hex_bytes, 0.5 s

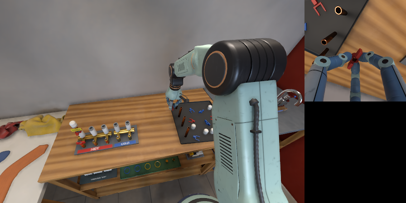R 123 548 505, 1 100 0, -99 0 -15, 12, tips 0 -16 146, 12 7 146, -10 6 145. Base. Head -11 45. Camera 1561, 0 71 71, 100 0 0

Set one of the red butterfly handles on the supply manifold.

A07D9B7DA804808C83FFF800800800800800800800800800800800800800800
